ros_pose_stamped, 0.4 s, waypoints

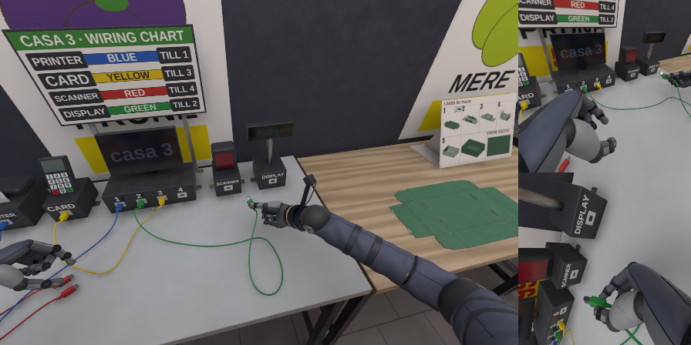R 608 -105 94, 48 87 -11, 52 -38 -77, 3, tips 15 33 124, 16 58 126, 6 45 63, -10 42 57, -22 41 52. L 442 331 178, -3 -65 -76, -98 17 -11, 13, tips 14 -27 124, 15 -67 125, 7 -44 74, -10 -40 66, -21 -39 59. Base. Head -12 40. Camera 133 -18 631, 75 -16 -64, -21 -98 0
right_pose: {position: {x: 0.6081, y: -0.1047, z: 0.0936}, orientation: {x: -0.742, y: -0.068, z: -0.375, w: 0.552}}
right_gripper: {position: 0.0033}
right_thumb: {thumb_x: 0.0154, thumb_y: 0.0333, thumb_z: 0.1239}
right_index: {index_x: 0.0160, index_y: 0.0580, index_z: 0.1256}
right_middle: {middle_x: 0.0064, middle_y: 0.0452, middle_z: 0.0635}
right_ring: {ring_x: -0.0103, ring_y: 0.0418, ring_z: 0.0570}
right_little: {little_x: -0.0217, little_y: 0.0413, little_z: 0.0515}
left_pose: {position: {x: 0.4418, y: 0.3312, z: 0.1777}, orientation: {x: 0.588, y: -0.730, z: 0.259, w: 0.231}}
left_gripper: {position: 0.0131}
left_thumb: {thumb_x: 0.0145, thumb_y: -0.0271, thumb_z: 0.1240}
left_index: {index_x: 0.0149, index_y: -0.0668, index_z: 0.1255}
left_middle: {middle_x: 0.0065, middle_y: -0.0435, middle_z: 0.0739}
left_ring: {ring_x: -0.0103, ring_y: -0.0401, ring_z: 0.0664}
left_little: {little_x: -0.0212, little_y: -0.0391, little_z: 0.0593}
base: {forward: 0.0000, left: 0.0000, turn_left: 0.000}
head: {pan: -0.214, tilt: 0.694}

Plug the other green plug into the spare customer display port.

right_pose: {position: {x: 0.6627, y: -0.1799, z: 0.0737}, orientation: {x: -0.711, y: 0.115, z: -0.286, w: 0.632}}
right_gripper: {position: 0.0004}
right_thumb: {thumb_x: 0.0163, thumb_y: 0.0404, thumb_z: 0.1220}
right_index: {index_x: 0.0173, index_y: 0.0513, index_z: 0.1234}
right_middle: {middle_x: 0.0063, middle_y: 0.0452, middle_z: 0.0633}
right_ring: {ring_x: -0.0105, ring_y: 0.0420, ring_z: 0.0569}
right_little: {little_x: -0.0210, little_y: 0.0404, little_z: 0.0521}
left_pose: {position: {x: 0.4419, y: 0.3313, z: 0.1775}, orientation: {x: 0.588, y: -0.730, z: 0.259, w: 0.231}}
left_gripper: {position: 0.0133}
left_thumb: {thumb_x: 0.0143, thumb_y: -0.0268, thumb_z: 0.1241}
left_index: {index_x: 0.0148, index_y: -0.0670, index_z: 0.1255}
left_middle: {middle_x: 0.0057, middle_y: -0.0436, middle_z: 0.0741}
left_ring: {ring_x: -0.0104, ring_y: -0.0400, ring_z: 0.0663}
left_little: {little_x: -0.0216, little_y: -0.0388, little_z: 0.0594}
